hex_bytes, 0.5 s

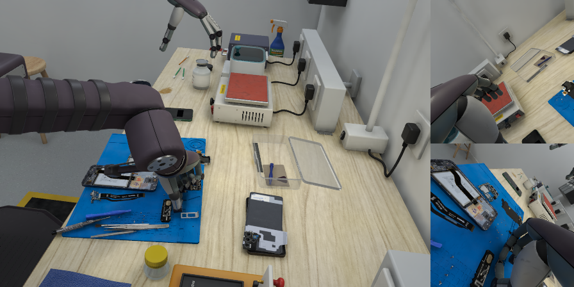R -39 512 569, 21 98 2, 1 -2 100, 0, tips 16 29 122, 17 51 123, 7 35 77, -9 33 67, -22 32 60. L -52 301 929, 0 100 0, -99 0 11, 114, tips 15 24 137, 21 -109 141, 4 -109 140, -13 -110 136, -28 -111 118. Camera 513, 4 53 84, 100 -7 0

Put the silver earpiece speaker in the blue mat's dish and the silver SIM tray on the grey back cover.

7C180B6CA800800800FF680D80E7FA8008008008028027AE8008147BC8008147B9800800800800800800000800800800800800800800800800800800800800800800
